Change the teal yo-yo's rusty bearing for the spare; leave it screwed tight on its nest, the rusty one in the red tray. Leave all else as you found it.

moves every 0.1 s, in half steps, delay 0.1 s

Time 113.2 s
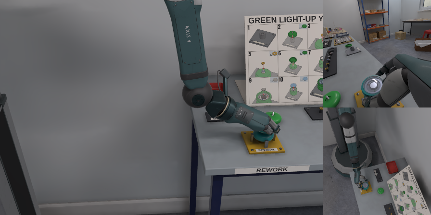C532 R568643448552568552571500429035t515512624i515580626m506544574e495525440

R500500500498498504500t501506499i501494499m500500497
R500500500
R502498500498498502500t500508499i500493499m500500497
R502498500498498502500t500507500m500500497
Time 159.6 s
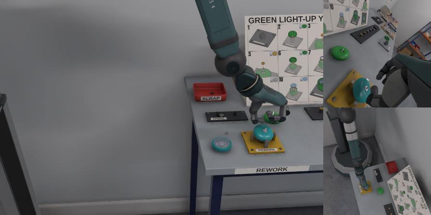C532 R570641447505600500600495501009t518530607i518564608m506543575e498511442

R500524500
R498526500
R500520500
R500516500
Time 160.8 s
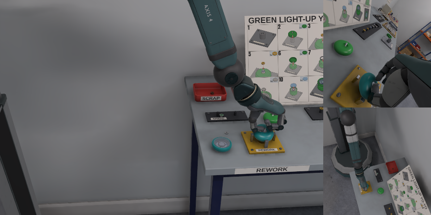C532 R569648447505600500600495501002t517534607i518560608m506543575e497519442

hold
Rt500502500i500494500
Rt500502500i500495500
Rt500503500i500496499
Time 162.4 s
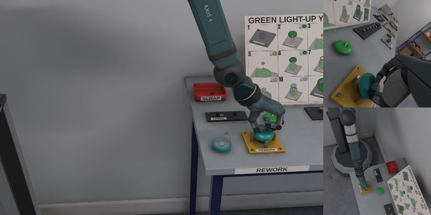C532 R570648447505600500600495501000t518537606i520551608m506543566e497519442

R502502498
R500504502m500501498
R499504506
R497506508500498500500
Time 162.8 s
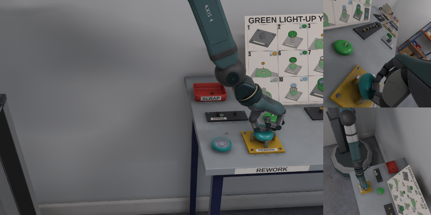C532 R570648447505600500600495501000t517537606i520551608m506544563e497519443

R497508508
R497508508
hold
hold
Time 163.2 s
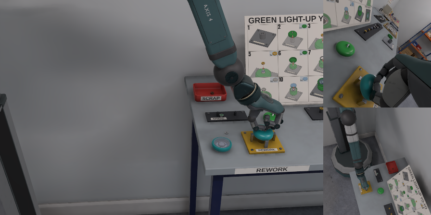C532 R569648448505600500600495502000t516537605i520551607m506544563e497519443

hold
Rt502502499i500498499
Rt500501500i500499500
Rt500498500i500502500
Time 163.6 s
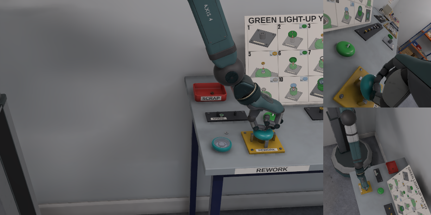C532 R569648448505600500600495502000t516537605i520551607m506544563e497519443

Rt500496501i500504500
Rt500492501i499512500m500500502
Rt501488504i498515501m500499506
Rt502488504i497514501m500498507
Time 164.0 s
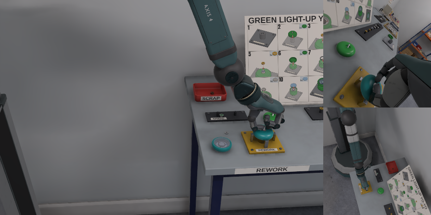C532 R570648449505600500600495502006t515531605i519560606m506544565e497519443

Rt503490503i498511502m500499507
Rt502498501i499504502m500500506
Rt500503499i500498500
Rt500506498i501494498m500501499
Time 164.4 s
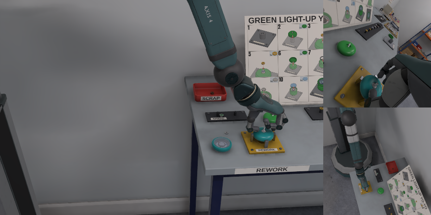C532 R569649449504600500600496502017t518524607i517569608m506543574e496520443

Rt500506498i501494498m500500497
Rm500500497
R500496500t500498500i500501501m500500503
R500482500t500499500i500499500m500500502
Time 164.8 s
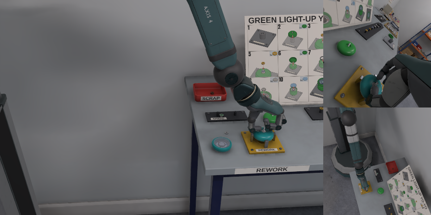C532 R569649448505600500600495502009t518529605i518564606m506543571e497520443

R500470500t500498501i500501501m500501503
R500464500t500501500i500498500m500501500
R500468500t500500501i500501501
R500482500t500501500i500499500m500500501
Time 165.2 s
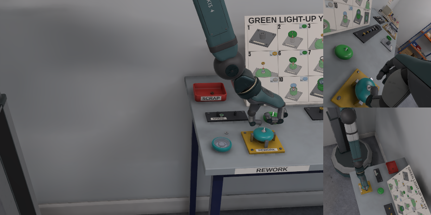C532 R569642448505600500600495502010t518528606i518564607m506544573e498512443

Ri500501500
Rt500501500
hold
R496500503500498500500
R486502518500496500500
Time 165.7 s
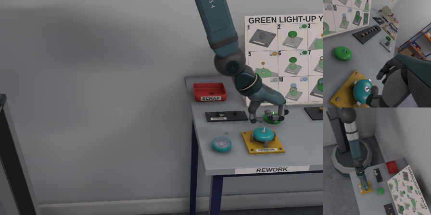C532 R569641448505600500600495502010t518529606i518565607m506544574e498511443

R474504535500494498500
R459506551500490498500
R450508562500486500500
R448510566500486500500
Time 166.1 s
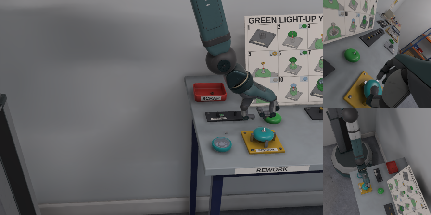C532 R562642457506600500600494508010t518529606i518565607m506544575e498509449

R447514568500486500500
R447520568500486500500
R447524568500486500500
R449526566500486500500
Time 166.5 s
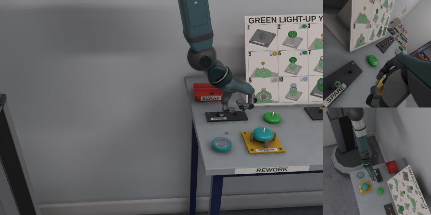C532 R552645469506600501598494518010t518529606i518565607m506544575e497510456

R452526561500486502500
R461520552500488502500
R471516537500492500500
R485508520
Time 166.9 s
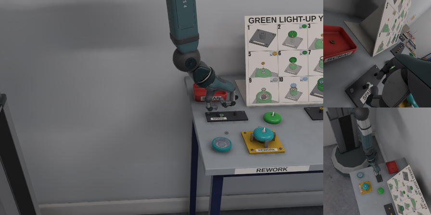C532 R542650482505600501596495528010t518529606i518565607m506544575e495513465

hold
R500500502500500500500
hold
R500504500
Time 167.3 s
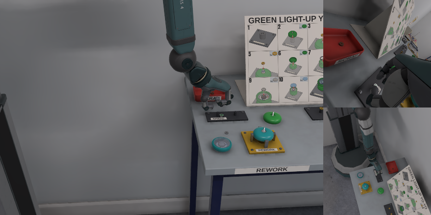C532 R540651484505600501595495529010t518529606i518565607m506544575e494514466

R500518500
R500530500
R500530500
R500522500
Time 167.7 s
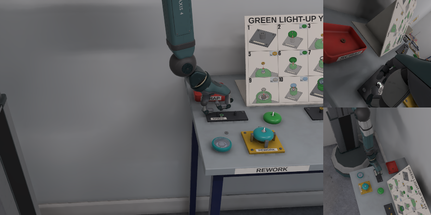C532 R540657485505600501595495529010t518529606i518565607m506544575e493520466

R500512496
R501504492500502500500
R501502490
R501502490500502500500
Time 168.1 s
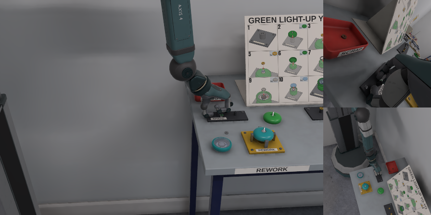C532 R540658483505600501596495529009t518530606i518565607m506544575e493521465

R501500490500502500500
R501500490500502500500
Rt499499501
hold
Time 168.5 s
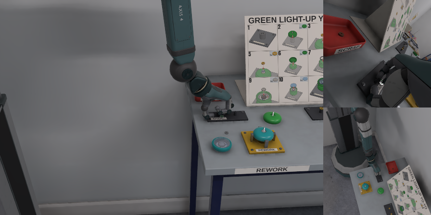C532 R541658482505600501596495527009t518530606i518565607m506544575e493521464

hold
R502482500
R508466499t500498501
R521464493500502500500t500499500
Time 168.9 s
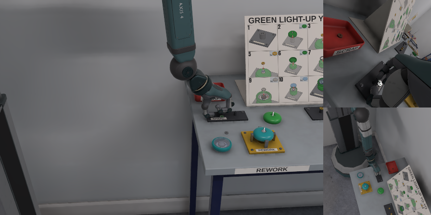C532 R541654482505600501596495527010t517529607i518565607m506544575e494517464

R528472489500504500500t500500499
R519484492
R506496497
hold
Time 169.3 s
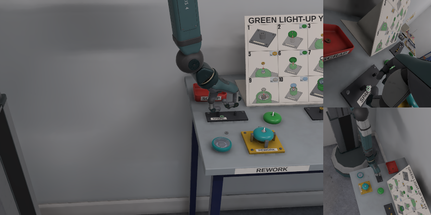C532 R545651480505600501597495526010t517529606i518565607m506544575e495514463

hold
R498514500
R498526500
R498526500
R498520500
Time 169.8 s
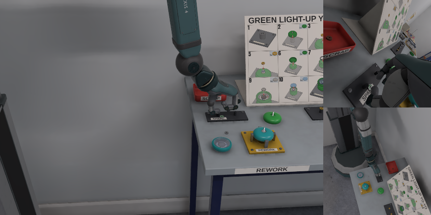C532 R545654480505600501597495526010t517529606i518565607m506544575e494518463

R500518500
R500516500
R500510500
Ri499501501
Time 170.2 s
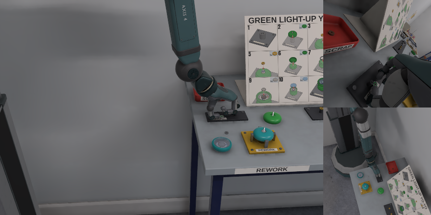C532 R545658480505600501597495526010t517529606i518564607m506544575e493521463

hold
hold
Rt500505500i500496501
hold
Ri500495500
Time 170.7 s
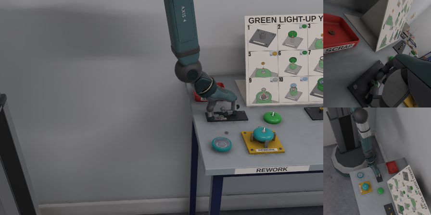C532 R545658480506600501597494526008t517530606i518563607m506544574e493522463

Rt500502500i500495500
Rt500502500i500495500
Rt500498500i500499499
Rt501500499i501499498m500500498
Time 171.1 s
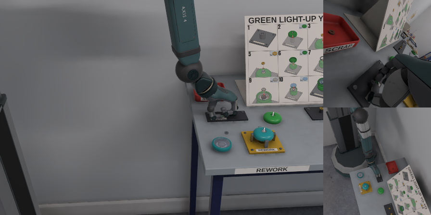C532 R545658480505600501597495526002t517534606i518557609m506544574e493522463

Rt501502499i501498498m500500497
Ri500497499m500500497
Rt500503499m500500497
Rt500503499i500497499m500500497
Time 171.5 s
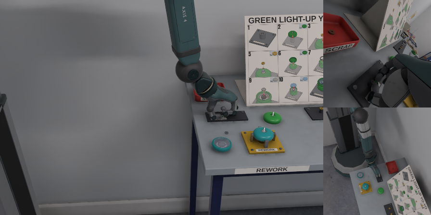C532 R545658480505600501597495526001t518534606i519557607m506544572e493522463

Ri501496499m500500497
Rt500504499m500500497
R500490500t500504498m500500497
R500470500
